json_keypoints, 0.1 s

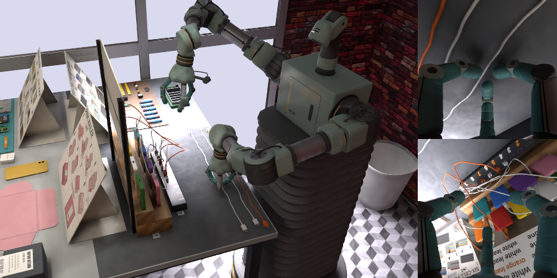R 465 -258 307, 23 7 -97, 93 27 24, 72, tips 0 -44 147, 38 22 147, -38 22 147. L 372 -87 7, 0 0 -100, 57 82 0, 18, tips 0 17 133, 15 -9 133, -15 -9 133. Base. Camera 1034 944 1116, -41 -70 -59, -87 49 3
{"right": {"points": [437.4, -266.3, 423.7, 421.8, -270.4, 296.2, 507.7, -245.8, 318.1], "thumb": [0.0, -44.0, 146.7], "index": [37.9, 22.0, 146.7], "middle": [-38.2, 22.3, 146.7]}, "left": {"points": [372.1, -87.1, 126.7, 382.3, -71.6, 6.6, 360.8, -102.8, 6.7], "thumb": [0.0, 16.6, 132.9], "index": [14.9, -8.5, 132.7], "middle": [-14.7, -8.5, 132.5]}, "base": [0.0, 0.0, 0.000]}

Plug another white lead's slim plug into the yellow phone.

{"right": {"points": [437.5, -266.0, 423.7, 421.8, -270.1, 296.1, 507.9, -245.4, 318.1], "thumb": [0.0, -44.4, 146.6], "index": [38.1, 22.1, 146.7], "middle": [-38.6, 22.5, 146.7]}, "left": {"points": [371.7, -86.3, 119.2, 382.1, -70.8, -0.8, 360.4, -102.1, -0.7], "index": [15.2, -8.6, 132.8], "middle": [-15.0, -8.6, 132.7]}, "base": [0.0, 0.1, 0.000]}
